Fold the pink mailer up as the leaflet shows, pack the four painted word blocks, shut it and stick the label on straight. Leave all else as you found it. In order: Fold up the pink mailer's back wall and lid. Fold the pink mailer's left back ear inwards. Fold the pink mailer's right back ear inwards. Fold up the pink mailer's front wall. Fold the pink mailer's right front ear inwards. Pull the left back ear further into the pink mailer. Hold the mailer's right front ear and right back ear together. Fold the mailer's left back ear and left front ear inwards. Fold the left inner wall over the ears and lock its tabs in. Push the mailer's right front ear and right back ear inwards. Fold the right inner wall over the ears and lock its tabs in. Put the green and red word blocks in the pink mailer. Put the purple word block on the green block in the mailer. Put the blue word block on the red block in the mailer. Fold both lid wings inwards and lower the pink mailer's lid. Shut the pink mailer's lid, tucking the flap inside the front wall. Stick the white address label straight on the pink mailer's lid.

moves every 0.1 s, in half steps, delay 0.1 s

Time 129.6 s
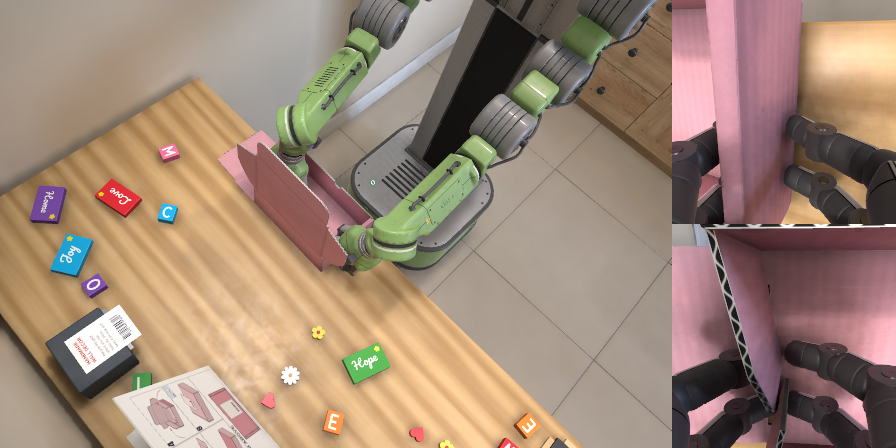C563 R503784415492600500570505429000t518490642i518505640m482505641r482491642e551714482 L538784373474593527565537433005t519507645i518486645m482486645r482507645e606709411

R520398518477500507500t500510495i500485492m500481489r500519490e530512553 Le496496496
R546422497477500507500i500484491m500480488e539512538 L503502506r500489495
R571454466476498505500t500508496i500483490r500519490 L502502504500498500500t500489494i500509497
R590482443474498501500m500479487r500520489 Lt500488494i500506498
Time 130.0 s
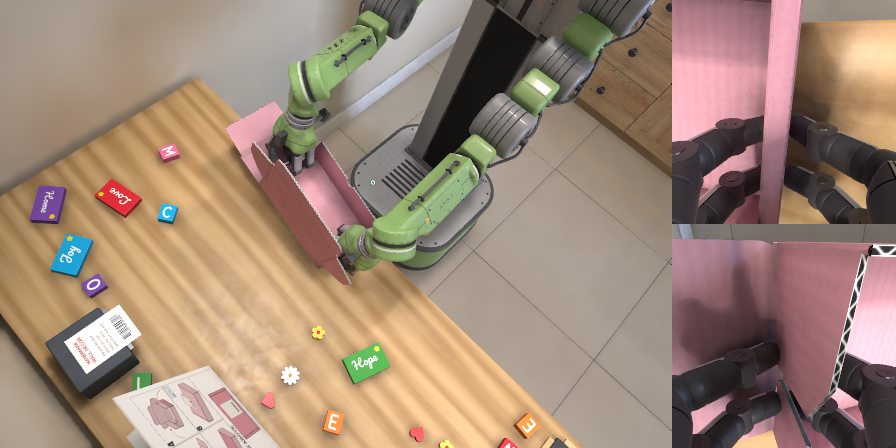C563 R510765416486597482569496428000t519488642i518504641m482505642r482489643e559717491 L538784373475593527565537433004t519511646i518491643m482488644r482508645e606708411

R604492426470496497500t500513495m500481488 Lt500487494i500508497m500512495r500486493
R612498419467496496500t499522491i500491494m500481487r500524486
R617500412463496496500t499533488i500497499
R602504422470498499500t500528490i500491496r500521489
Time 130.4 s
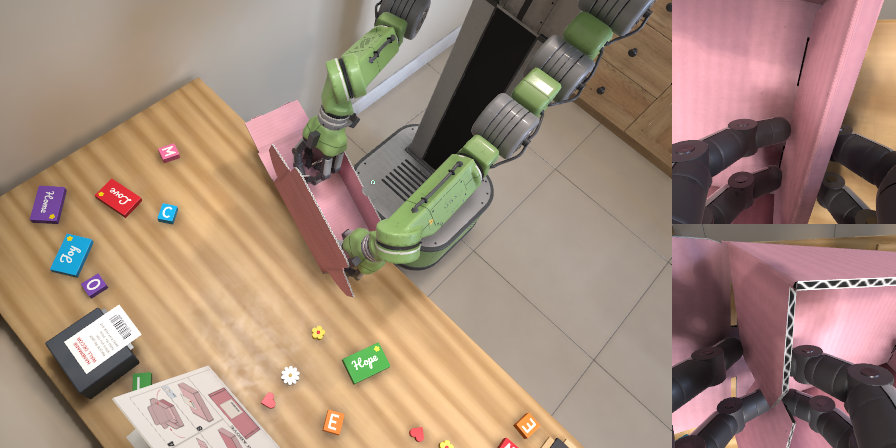C563 R529762403485593466571486431002t516476645i518494635m482501640r482491642e569722493 L539784372475593526565536433004t518516648i518496641m482492642r482512646e606708411

R597504417473498495500t502527490i500496499
R578522427485500496500t502522492i500495499m500482490r500523489
R556522445t501520491i500490496m500480489r500524488 Li500505497r500487493
R537520468t500520490i500488494 Lt500488494i500511494m500513495r500487493
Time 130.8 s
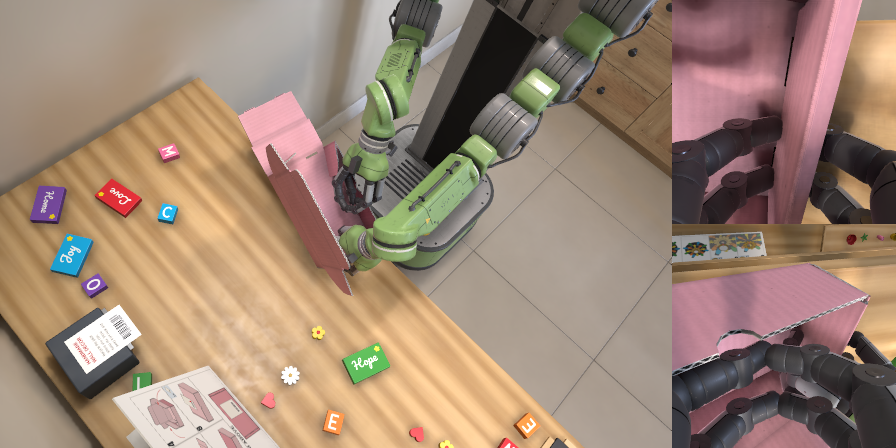C563 R544764389488589456571477434000t518488644i518497637m482502641r482492642e574723489 L537784373474593527564538433005t518511646i518490644m482487644r482507645e606709411

Rt500496502i500515509m500510506r500492504 Lt500488495i500514493m500516493r500489495
Rt500500502i500510509m500505505r500497504
Rt500501502m500503504r500499503 Lt500490496i500516492m500518492
R500498502500500500500t500503501i500500503m500498502 L502498504500500500500
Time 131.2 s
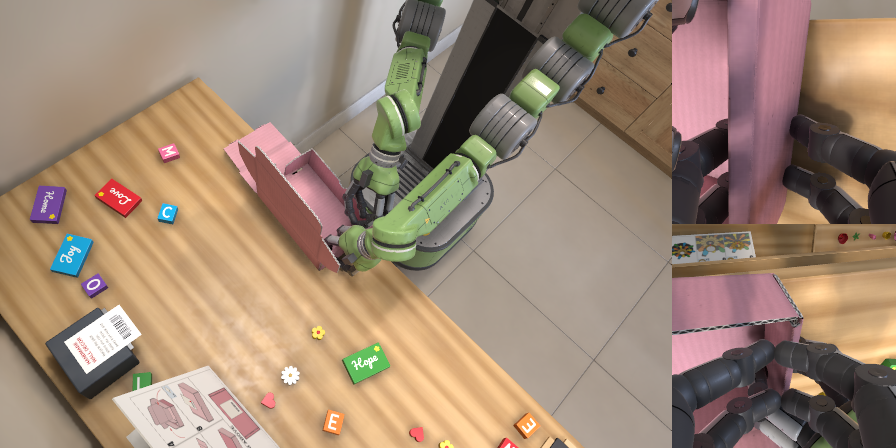C563 R547766386488588455571476434004t518488647i518508646m482507646r482489646e575723488 L537785373474593527565537434006t518510646i518488644m482485645r482506644e606709412

Rt500505500i500496500m500497500r500504500 Lt500488494i500521489m500522489r500487494
R498496502t500506500r500505500 Lt500480490i500530481m500532482r500477488
R496494502498500500500t500505500i500498500r500505500 L503498506t500479489i500532479m500533480r500475486
Rt500505498i500492497m500492497r500507497
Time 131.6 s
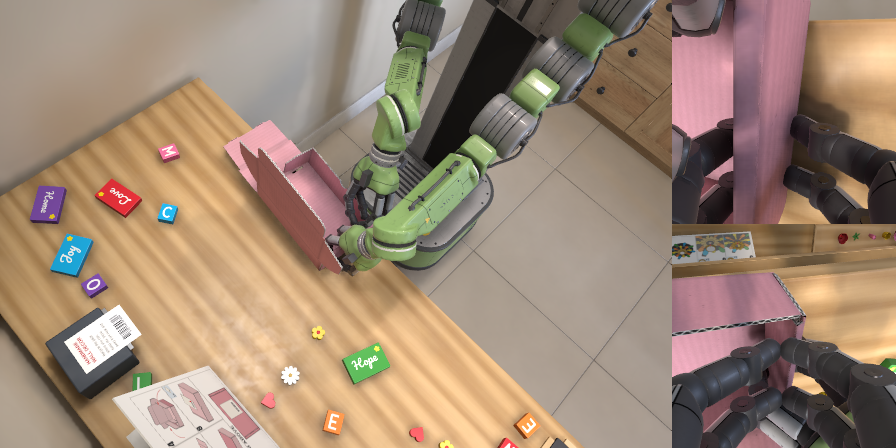C563 R547766386488588455571476434000t518493647i518506647m482506647r482492647e575723488 L538784373474593526565537433003t518510646i518490643m482488643r482507645e606709412

Ri500493497m500493497r500506497
R500498502t500504498i500493497 Lt500479489i500529481m500530482
hold
Rr500506498
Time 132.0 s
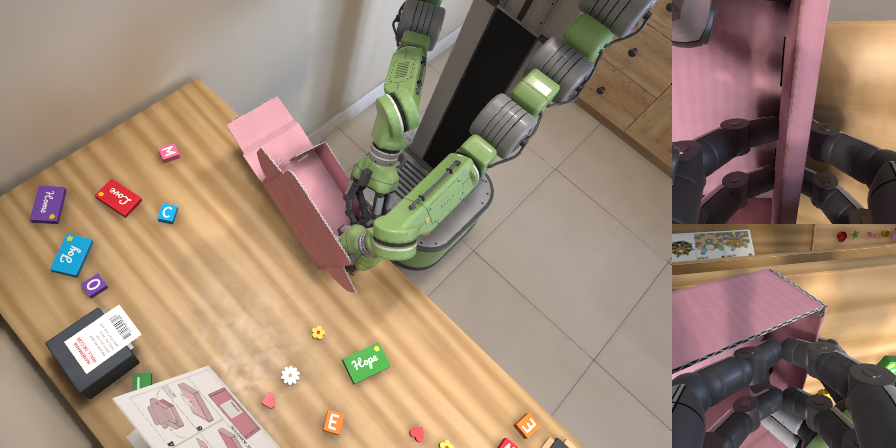C563 R547765386488588454571476434000t518493647i518505647m482505647r482493647e575723488 L538784374474593526565537433002t518510647i518492642m482490642r482508645e607709412

Rr500505498
R500498504t500504498
R501496508
Ri500495498m500495498
hold
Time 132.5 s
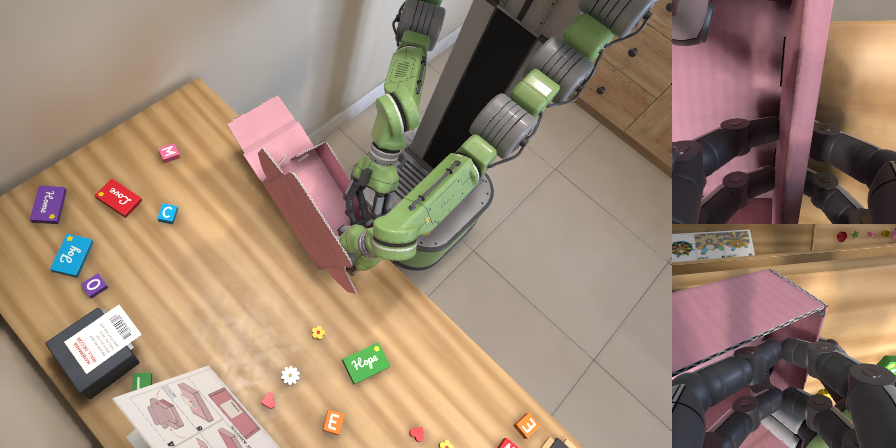C563 R547765387488588454571476434000t518493647i518505647m482505647r482493647e575723489 L538784374474593526565537434002t518511647i518492642m482490642r482508645e607709412

hold
Rt500503498 Lt500482491i500522487m500524488r500476488
Lt500486493i500518490m500519491r500482491
L502496504t500489495i500514493m500515494r500486494
Rr500504498 Lt500491497i500511495m500512495r501489496
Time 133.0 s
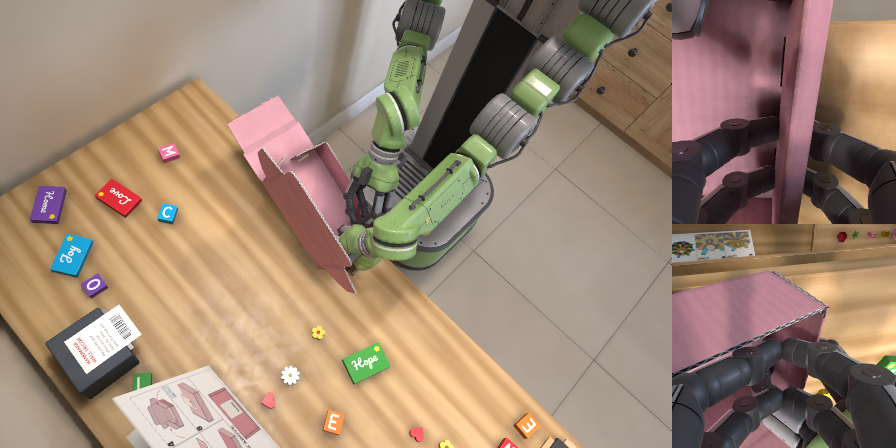C563 R547765387488588454571476434000t518492646i518505647m482505647r482493647e575723489 L538784374474593526565537433003t518511647i518492642m482489643r482509646e607709412

Lt500492497i500508497m501511496r501491497
Li500507497m501509496r501492497
Rm500496498 Lt500492497i500505498m501508497r500493497
Ri500496498 Lt500493497m501508497
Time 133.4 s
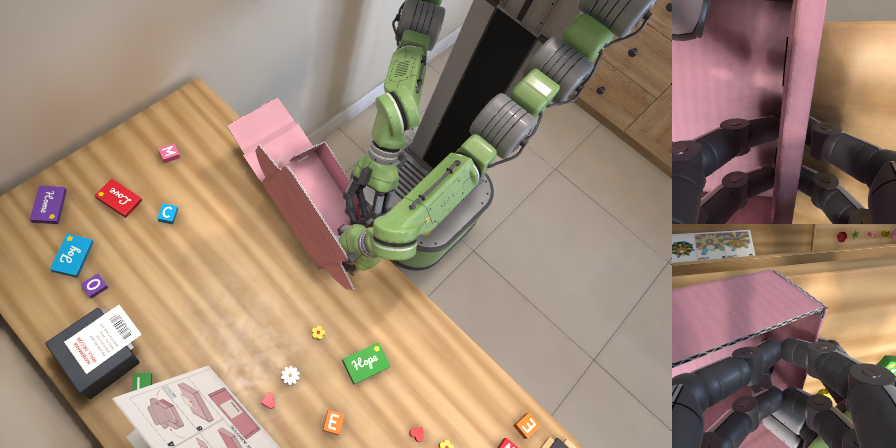C563 R547765387488588454571476434000t518492646i518505647m482505647r482492647e575723489 L538784374474593526565537433005t518512647i518491643m482488643r482509646e607709412

R502498502 Li500506497m501507497
Rt500503499
Ri500496498r500504498 Li500506497m500507497r500494498
Lr500495498
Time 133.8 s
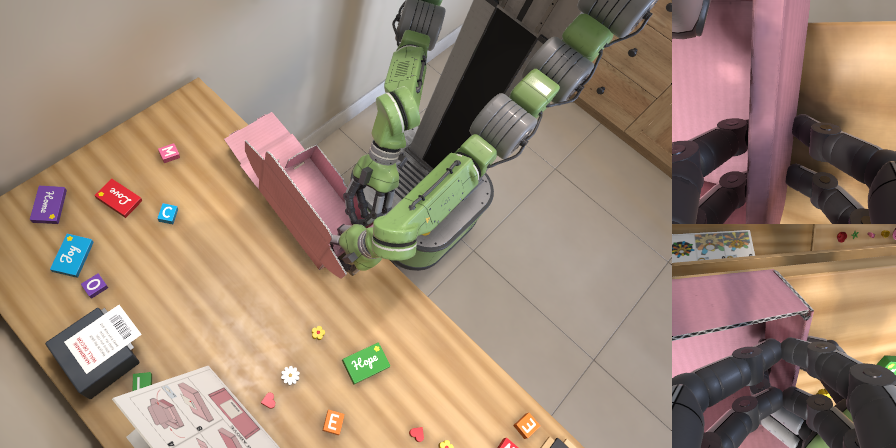C563 R547765387488588454571476434000t518492647i518505647m482505646r482492646e575723489 L538784374474593526565537433006t518511647i518489643m482486644r482508645e607709412

Rt500503498m500496498 L500496504i500507497
L501496506m500509497
L501496506
R500498504 Lt500495498i500507497
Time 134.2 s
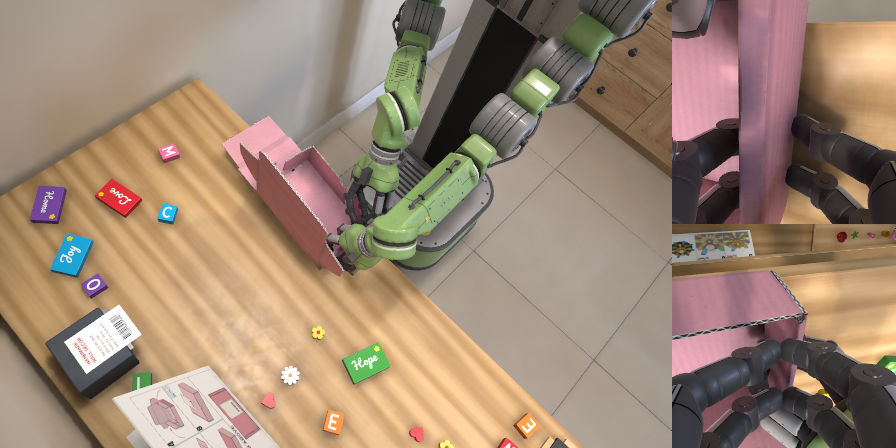C563 R547765386488588454571476434000t518492646i518505646m482505646r482492646e575723489 L537784374474593526565537433006t518511647i518488644m482486644r482508645e606709412

hold
Rt500502499
R502498498498502500500
R503498490498506502500i500497498
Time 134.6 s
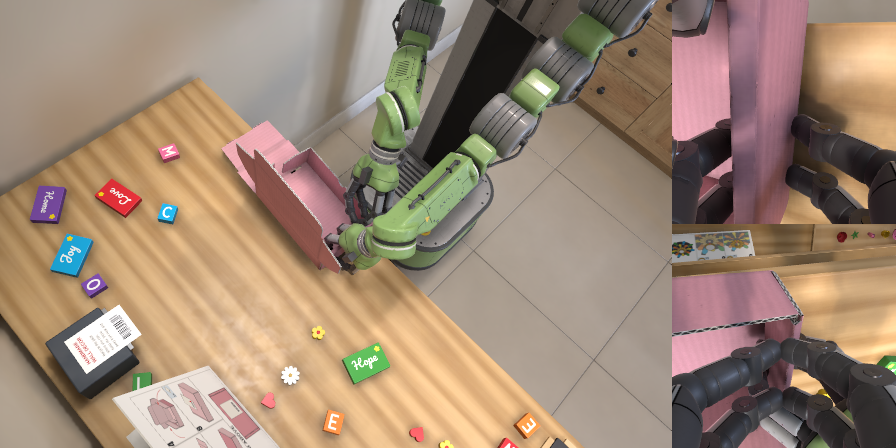C563 R547765386487588454571475434000t518492646i518505646m482505646r482492646e575723489 L537784374474593526565537433007t518511647i518488644m482486645r482508645e606709412

R505502487498508502500
R505508489500506500500
R500512498500504500500r500503498
R497514506m500497498
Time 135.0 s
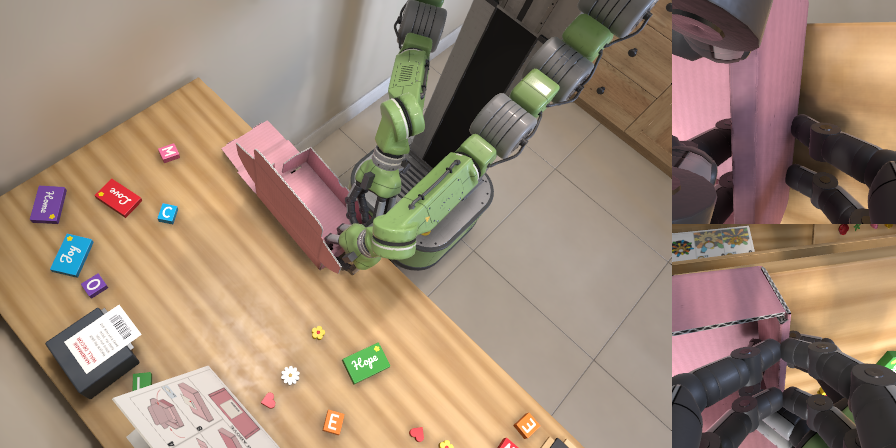C563 R547767384485588455568476430000t518492646i518505646m482505646r482492646e575723487 L537784374474593527565537433007t518511647i518488644m482486645r482508645e606709412

R495512511i500496499m500496498
Rt500506498i500491497m500491497r500508497
hold
Ri500491497r500509497
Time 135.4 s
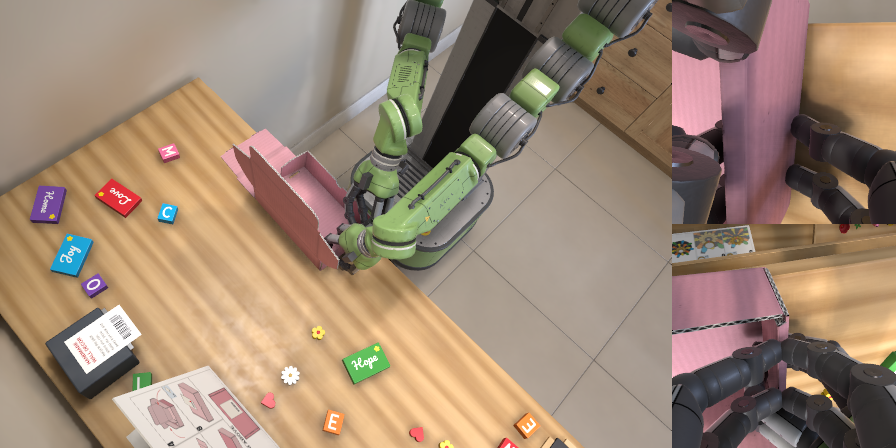C563 R547767385485588454568475431000t518495645i518504646m482504646r482492646e575724488 L537784374474593526565537433007t518511647i518487644m482486645r482508645e606709412

Rt500505498i500490496m500490495r500510496
Rt500505498i500488495m500489495r500512495 Lt500491497i500516492m500516493r500490497
Rt500507498i500487494m500487494r500513495 Lt500487494i500523487m500523488r500485493
Rt501507497i500486493m500486493r500515494
Rt501509496i500483492m500484492r500516493 Li500523487m500523488
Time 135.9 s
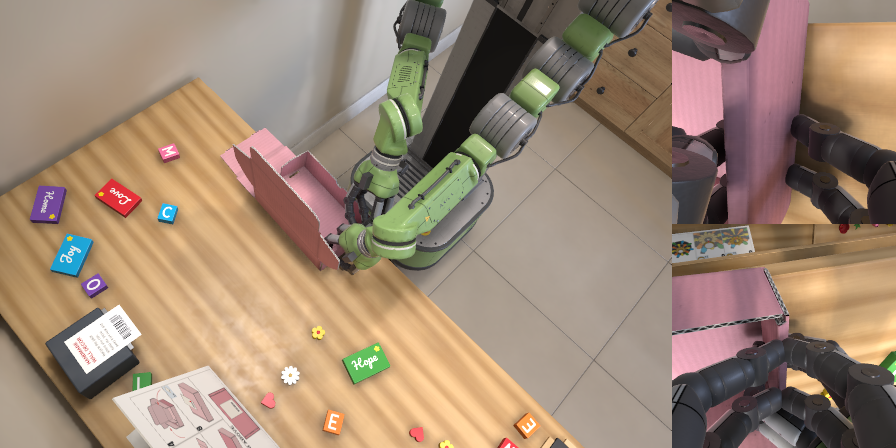C563 R547767385485588454568475431000t518496645i518504647m482504646r482493646e575724488 L537784374474593526565537433006t518510647i518488644m482487644r482508645e606709412

Ri500482491m500483491r500518492 Lt500488495i500522488
Rt500510495i500481490m500481490r500519491 Li500521488r500485494
Rt500511495i500479489m500480490r500520490
Rt500512494i500478488m500479489r500521489 Li500522487
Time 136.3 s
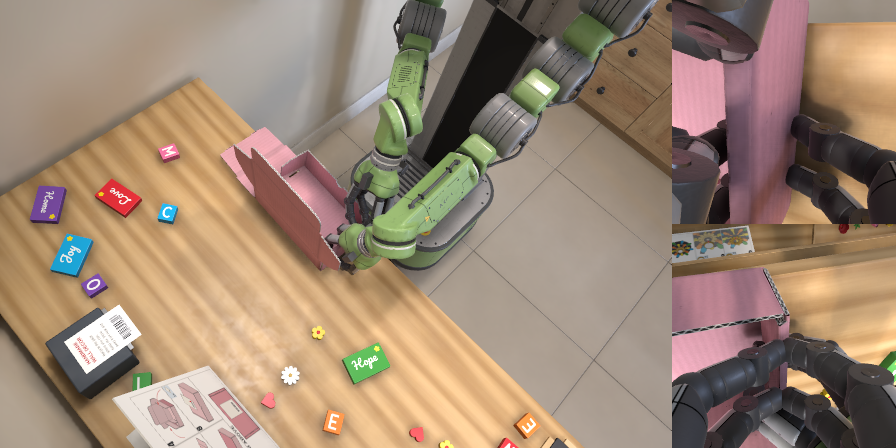C563 R547767385485588454568475431000t518497645i518505647m482503647r482493646e575724488 L537784374474593526565537433006t518511647i518489644m482487644r482508645e606709412

Ri500477487m500478488r500522488
R496508504t501513493i500476486m500477486r500523487
R496512504t501514493i500474485m500476486r500524487
R497516506t501515492i500473484m500474485r500525486 Lt500489495m501523487r500486494
R497520506502498502500t500515491i500472483m500473484r500527485
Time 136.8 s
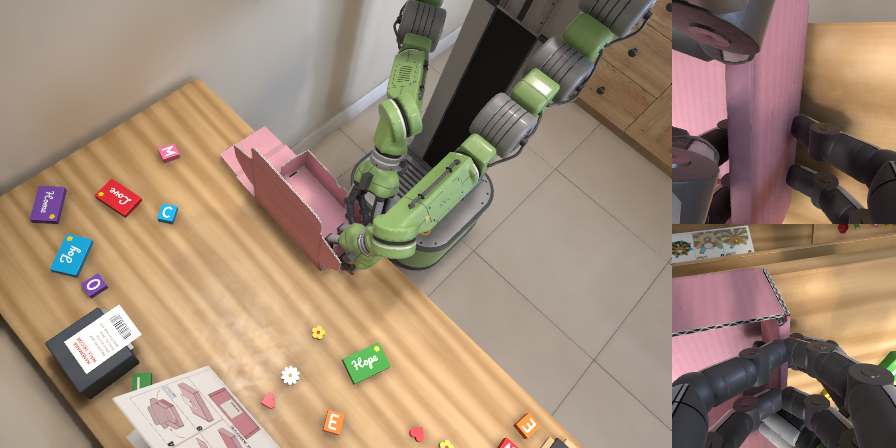C563 R547767385485587454568475431000t518497645i518505647m482503646r482493646e575724488 L537784374474593526565537433006t518511647i518489644m482488644r482509645e606709412

R495526507t500516491i500471482m500473483r500528484
R495530507502498502500t500517490i500470481m500472482r500529483
R495532509i500468480m500470481r500530482
Rt500518489i500467479m500469480r500531481
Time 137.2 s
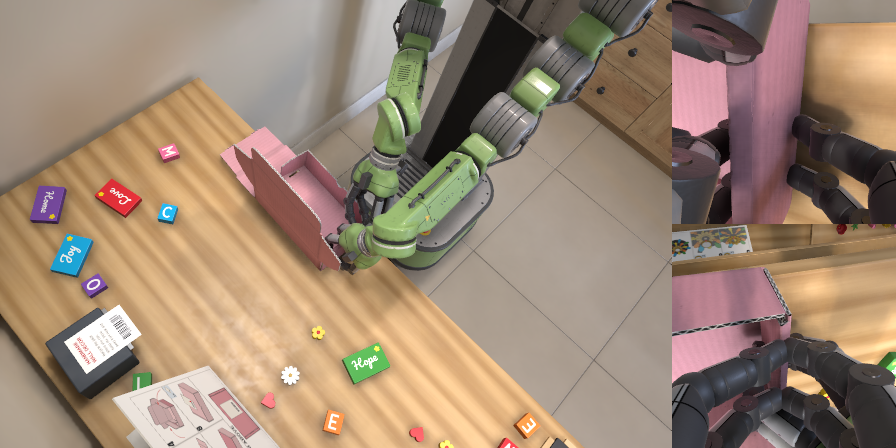C563 R547767385486587453569474432000t518497645i518505647m482503646r482493646e575724488 L537784374474593526565537433006t518511647i518489644m482488644r482509645e606709412

Rt501519489i500466478m500468479r500532480
Rt501520488i500465477m500468478r500533479
Rt500520487i500464475m500467476r500534477
Lt500490496i500514492m500516491r500489496
Lt500492497i500511494m500513494r500491497
Lt500493497i500509496m500511495r500493498
Li500507497m500509496r500494498
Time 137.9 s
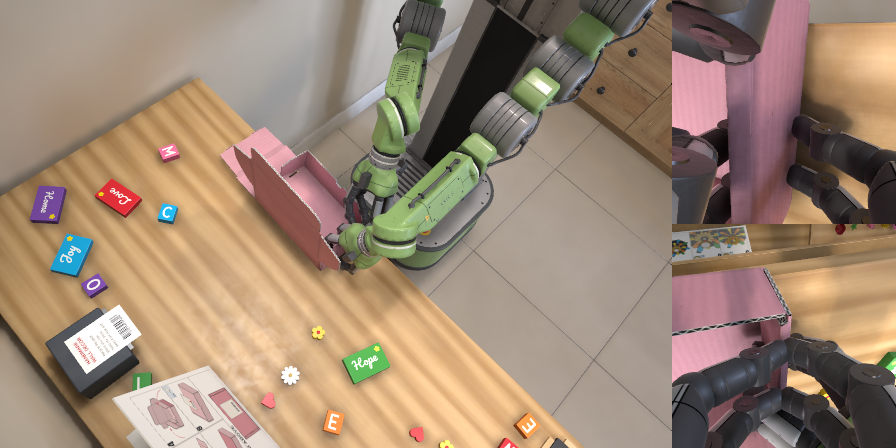C563 R547768385486587453569474432000t518497645i518505647m482503646r482493646e575724488 L537784374474593526565537433006t518511647i518488644m482487645r482509646e606709412

Lt500494497i500506497m500508496
Lt500494498i500505497m500507497r500495498
Li500506497m500507497
Lt501495498i500507497m500507497r500496499
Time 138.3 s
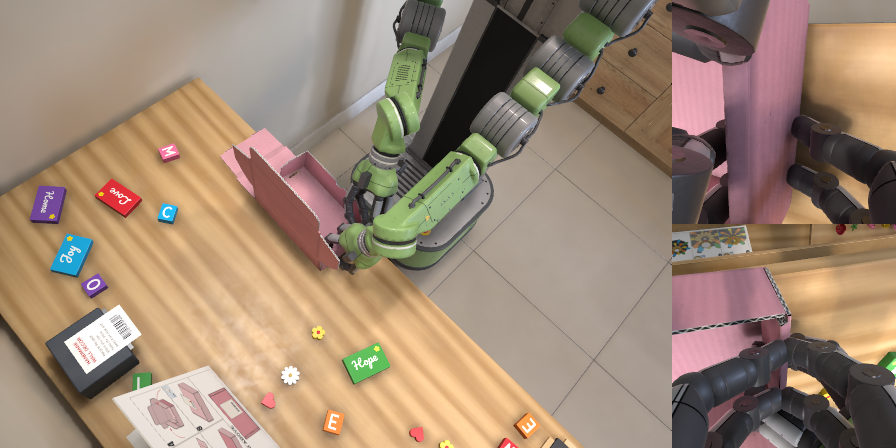C563 R547767385486587453569474432000t518497645i518505647m482503646r482493646e575724488 L537784374474593526565537433008t518511647i518487644m482486645r482509646e606709412

Lr500495498
R499528506 Li500506497
R498522504 Lt500495498
R498518504
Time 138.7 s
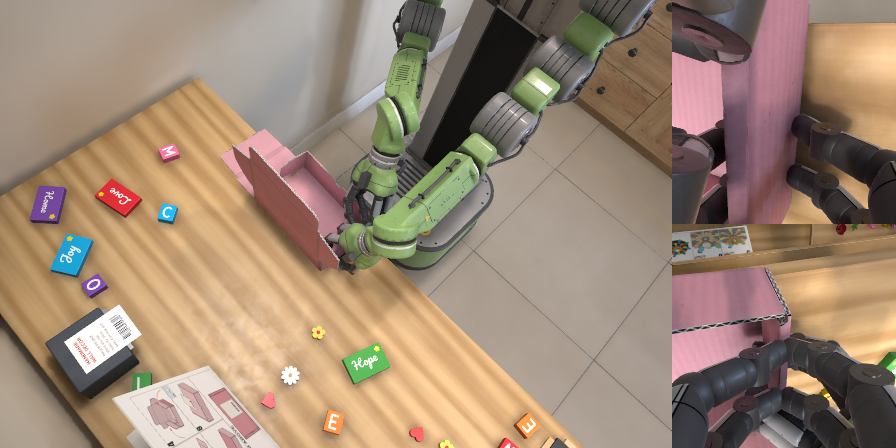C563 R547767385486587453569474432000t518497645i518505647m482503646r482493646e575724488 L537784374474593526565537433008t518511647i518487644m482486645r482509645e606709412

R500512504 Lm500507497
R500506504
R500500504502498502500
R500498504
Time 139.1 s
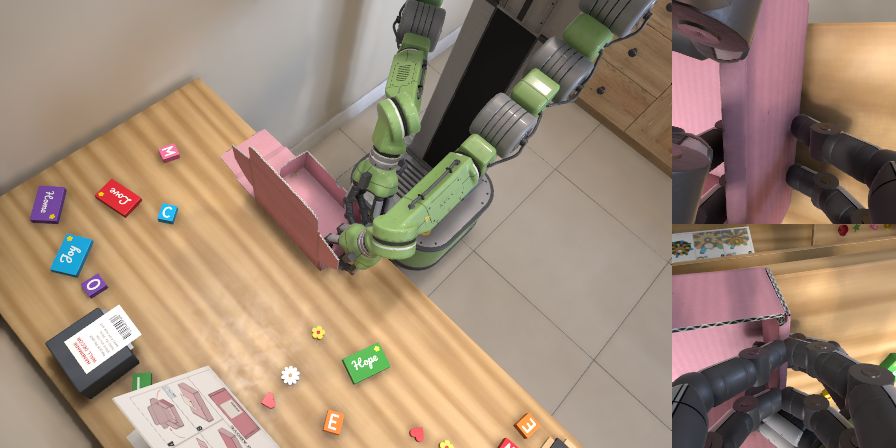C563 R547767385486588454569475432000t518497645i518505647m482503646r482493646e575724488 L537784374474593526565537433008t518511647i518487644m482486645r482509645e606709412

hold
Rt500519489i500468479m500470480r500531481
Rt500512493i500476486m500478487r500522488
Rt500508496i500482491m500484492r500517492
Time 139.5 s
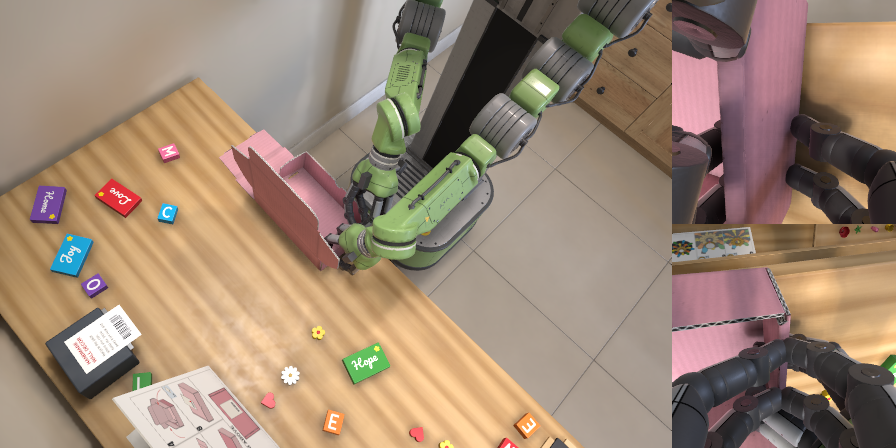C563 R547767385486588454569476432000t518497645i518504647m482503646r482493646e575724488 L537784374474593526565537433008t518511647i518487645m482486645r482509645e606709412

R500500504 Lt500498499i500503499m500503499r500498500
R500504504m500483491 L502498504500502500500t500501500i500501500m500501500r500499500
R501504506 Li500499500m500499500r500501500
R501504506500498500500t500511494i500479488m500479488r500521489 Lt500502500i500499500m500499500r500502500
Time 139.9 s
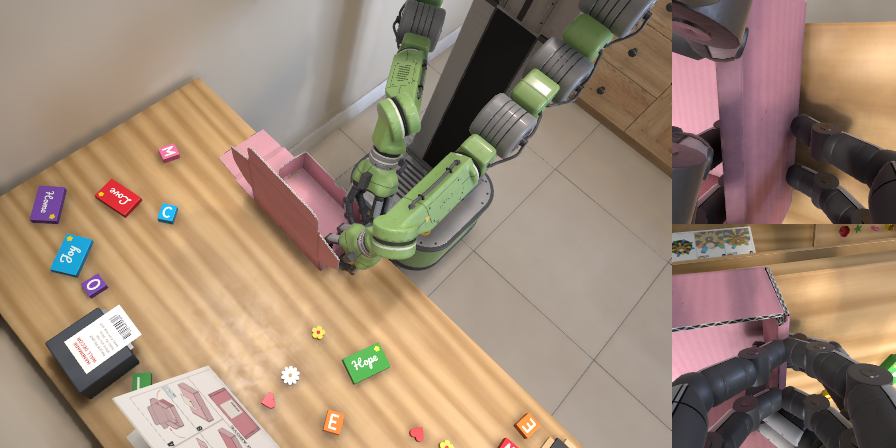C563 R547767385486588454569476432000t518496645i518504647m482503647r482493647e575724488 L537784374474593527564537433011t518512647i518485645m482484646r482510645e606709412

Rt500514493i500475486m500476486r500524487 Lt500502500i500498500m500498500r500503500
R500504504500500500500t500516491i500472483m500473483r500527484 L500498504500502500500t500503500i500498500m500497500r500503500
Rt501518489i500469479m500470480r500530481 Lt500507500i500493500m500493500r500507500
Rt501520488i500466477m500468478r500533479 L500498504500502500500i500492501r500507501
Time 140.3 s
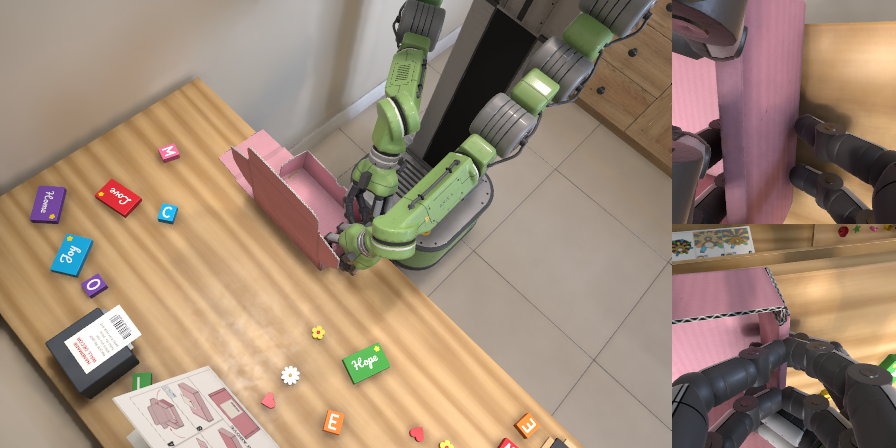C563 R547767385486588454570475432000t518497645i518504647m482503646r482493646e575724488 L537784374474593527564537432021t518518647i518480646m482479646r482515646e606709412

Rt501521487i500465475m500466476r500534477 L502498504m500496501r500506501
Li500498501m500500501
Li500502501m500502501
Li500504500m500503500r500501500
